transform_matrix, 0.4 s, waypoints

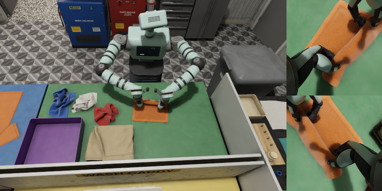R 501 -57 841, -65 4 -76, 76 11 -64, 9, tips 13 29 105, 18 51 105, 4 51 105. L 513 92 839, -65 4 -76, -74 20 65, 8, tips 13 -31 103, 18 -51 104, 3 -52 104. Base. Camera 1233 -96 1953, -58 5 -81, 1 100 5
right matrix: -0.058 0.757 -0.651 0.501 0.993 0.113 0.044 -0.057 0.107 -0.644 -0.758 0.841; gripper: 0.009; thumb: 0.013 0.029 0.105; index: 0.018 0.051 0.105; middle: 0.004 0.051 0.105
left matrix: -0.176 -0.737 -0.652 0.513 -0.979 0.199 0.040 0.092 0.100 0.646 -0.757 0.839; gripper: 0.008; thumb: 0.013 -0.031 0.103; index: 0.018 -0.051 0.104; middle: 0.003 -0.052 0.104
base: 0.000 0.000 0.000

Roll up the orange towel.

right matrix: -0.058 0.754 -0.654 0.486 0.993 0.114 0.043 -0.057 0.107 -0.647 -0.755 0.841; gripper: 0.007; thumb: 0.013 0.031 0.104; index: 0.018 0.049 0.105; middle: 0.003 0.050 0.104
left matrix: -0.174 -0.734 -0.656 0.497 -0.979 0.198 0.039 0.093 0.101 0.649 -0.754 0.839; gripper: 0.000; thumb: 0.014 -0.037 0.101; index: 0.017 -0.048 0.103; middle: 0.003 -0.051 0.103
base: 0.017 -0.001 0.001
